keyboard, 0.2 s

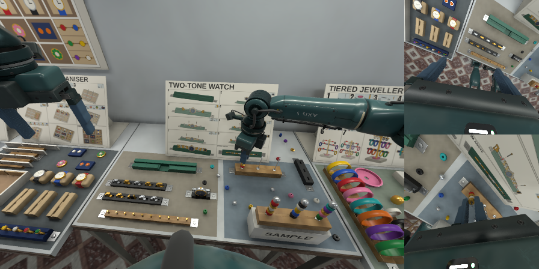R 148 412 367, 1 100 0, 58 0 82, 14. L -300 202 257, 0 100 1, 99 0 11, 110. Base. Camera 491, 0 64 77, 100 0 0

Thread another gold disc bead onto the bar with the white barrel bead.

R> z15
